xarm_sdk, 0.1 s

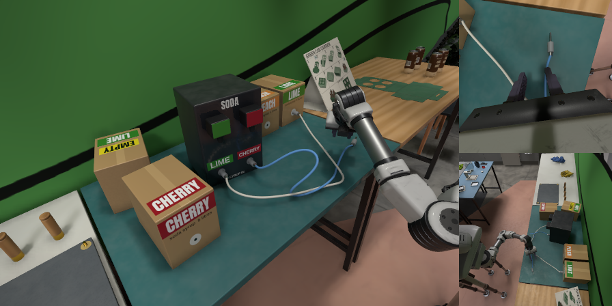R 645 80 85, 25 -53 -81, -91 -40 -1, 38. Camera 309 875 559, 65 -53 -55, -67 -73 -9
arm.set_servo_cartesian([644.7, 80.2, 85.0, -179.1, -36.0, -66.7])
arm.set_gripper_position(290)

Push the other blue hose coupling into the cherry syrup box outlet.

arm.set_servo_cartesian([626.5, 35.1, 77.9, -179.8, -38.2, -76.5])
